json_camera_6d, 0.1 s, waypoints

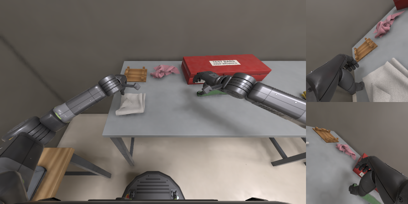R 239 -80 606, -9 35 93, -23 -92 32, 60, tips 15 9 124, 21 84 125, 4 84 125, -13 85 122, -28 87 110. L -173 -79 675, -11 41 90, -1 91 -42, 50, tips 15 -14 124, 21 -79 125, 4 -79 125, -13 -80 122, -28 -81 110. Base. Head 0 49. Camera 1397, 0 -64 -77
{"right": {"position": [0.239, -0.080, 0.606], "rotation": [-0.968, 0.187, -0.167, -0.233, -0.917, 0.322], "gripper": 0.060, "thumb": [0.015, 0.009, 0.124], "index": [0.021, 0.084, 0.125], "middle": [0.004, 0.084, 0.125], "ring": [-0.013, 0.085, 0.122], "little": [-0.028, 0.087, 0.110]}, "left": {"position": [-0.173, -0.079, 0.675], "rotation": [0.994, 0.049, 0.093, -0.005, 0.909, -0.417], "gripper": 0.050, "thumb": [0.015, -0.014, 0.124], "index": [0.021, -0.079, 0.125], "middle": [0.004, -0.079, 0.125], "ring": [-0.013, -0.080, 0.122], "little": [-0.028, -0.081, 0.110]}, "base": [0.000, 0.000, 0.000], "head": [0.000, 0.849]}

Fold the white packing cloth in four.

{"right": {"position": [0.239, -0.080, 0.606], "rotation": [-0.968, 0.188, -0.167, -0.234, -0.916, 0.325], "gripper": 0.060, "thumb": [0.015, 0.009, 0.124], "index": [0.021, 0.084, 0.125], "middle": [0.004, 0.085, 0.125], "ring": [-0.013, 0.085, 0.122], "little": [-0.028, 0.087, 0.110]}, "left": {"position": [-0.177, -0.068, 0.665], "rotation": [0.994, 0.049, 0.093, -0.005, 0.908, -0.419], "gripper": 0.049, "thumb": [0.015, -0.014, 0.124], "index": [0.021, -0.079, 0.125], "middle": [0.004, -0.079, 0.125], "ring": [-0.013, -0.080, 0.122], "little": [-0.028, -0.081, 0.110]}, "base": [0.015, -0.001, 0.000], "head": [0.000, 0.849]}
